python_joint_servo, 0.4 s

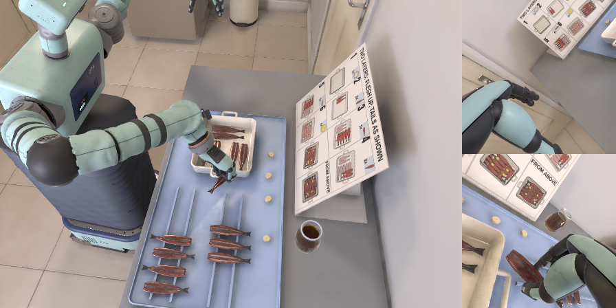R joints 129 64 -109 105 -129 82 -109, 606 -196 76, 0 -1 -100, 92 -40 1, 11, tips 13 23 105, 12 57 105, 5 36 59. L joints 91 112 -38 126 131 -97 75, 434 323 225, 0 0 -100, -100 0 0, 81, tips 13 10 103, 18 -89 104, 3 -90 105. Torso joints 140. Base. Camera 725 -654 827, -12 58 -81, 98 20 0
right.servo_j([2.247, 1.118, -1.908, 1.831, -2.255, 1.431, -1.899])
right.gripper.move(0.011)
right.move_thumb(0.013, 0.023, 0.105)
right.move_index(0.012, 0.057, 0.105)
right.move_middle(0.005, 0.036, 0.059)
left.servo_j([1.581, 1.959, -0.670, 2.193, 2.282, -1.696, 1.306])
left.gripper.move(0.081)
left.move_thumb(0.013, 0.010, 0.103)
left.move_index(0.018, -0.089, 0.104)
left.move_middle(0.003, -0.090, 0.105)
torso.move(0.140)
base.move(0.000, 0.000, 0.000)

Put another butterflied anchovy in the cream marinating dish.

right.servo_j([2.218, 1.027, -1.811, 1.879, -2.212, 1.256, -2.033])
right.gripper.move(0.000)
right.move_thumb(0.013, 0.026, 0.104)
right.move_index(0.013, 0.054, 0.104)
right.move_middle(0.005, 0.036, 0.058)
left.servo_j([1.581, 1.959, -0.671, 2.193, 2.282, -1.695, 1.306])
